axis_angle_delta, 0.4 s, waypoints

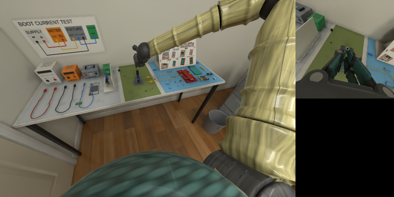R 828 -172 989, 74 5 -67, 6 -100 0, 8. Base. Camera 126 -25 1371, 65 -21 -73, -31 -95 0

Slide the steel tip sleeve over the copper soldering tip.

position: 0.0 0.0 -1.0; gripper: 0.0
base: 0.0 0.0 0.0
